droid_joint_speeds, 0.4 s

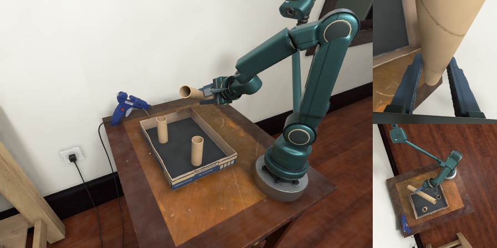R joints 12 -2 135 75 -23 44, 290 -162 765, 65 -53 -55, 28 -51 81, 34. Camera 156 452 1108, 24 -76 -60, -95 -30 1

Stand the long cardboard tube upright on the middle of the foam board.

[-0.32, -0.08, -0.22, 0.81, -0.10, 0.63, 0.61]
